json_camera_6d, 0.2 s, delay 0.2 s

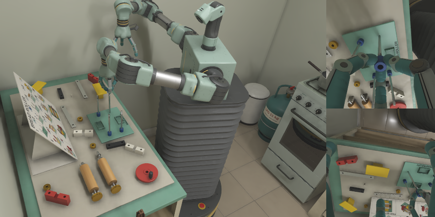R -224 -323 1547, -9 77 63, 17 64 -75, 142, tips 0 -82 147, 71 41 147, -71 41 147. L -277 -100 1433, -7 78 62, 70 -40 59, 13, tips 0 13 146, 12 -7 146, -14 -8 146. Base. Camera 1847, 9 -77 -63
{"right": {"position": [-0.224, -0.323, 1.547], "rotation": [0.982, -0.034, 0.186, 0.165, 0.637, -0.753], "gripper": 0.142, "thumb": [0.000, -0.082, 0.147], "index": [0.071, 0.041, 0.147], "middle": [-0.071, 0.041, 0.147]}, "left": {"position": [-0.277, -0.100, 1.433], "rotation": [-0.710, -0.475, 0.519, 0.700, -0.399, 0.593], "gripper": 0.013, "thumb": [0.000, 0.013, 0.146], "index": [0.012, -0.007, 0.146], "middle": [-0.014, -0.008, 0.146]}, "base": [0.000, 0.000, 0.000]}

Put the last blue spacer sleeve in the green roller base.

{"right": {"position": [-0.224, -0.323, 1.547], "rotation": [0.982, -0.034, 0.186, 0.165, 0.637, -0.753], "gripper": 0.142, "thumb": [0.000, -0.082, 0.147], "index": [0.071, 0.041, 0.147], "middle": [-0.071, 0.041, 0.147]}, "left": {"position": [-0.278, -0.090, 1.439], "rotation": [-0.711, -0.476, 0.518, 0.699, -0.399, 0.594], "gripper": 0.000, "thumb": [0.000, 0.003, 0.141], "index": [-0.002, 0.000, 0.138], "middle": [0.001, 0.000, 0.137]}, "base": [0.000, 0.000, 0.000]}
